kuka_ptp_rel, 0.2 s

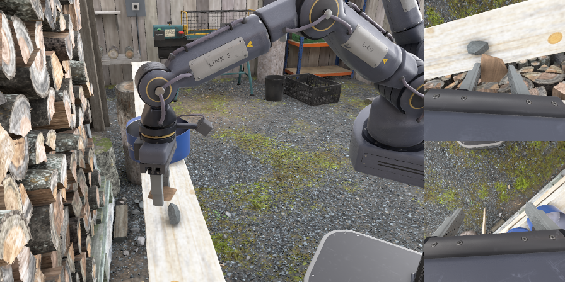R joints -48 41 -7 65 -10 87 44, 438 84 1080, 0 0 -100, 0 100 0, 110. L joints 43 46 -11 51 -5 67 -21, 435 657 850, 1 1 -100, -46 89 0, 48. Torso joints 475. Camera 45 1091 1228, 48 -77 -42, -85 -53 0

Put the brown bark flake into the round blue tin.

L: PTP_REL {A1 -5.23, A2 -1.34, A3 -0.40, A4 2.84, A5 -1.00, A6 -0.99, A7 4.61}
L: GRIP(39.8)
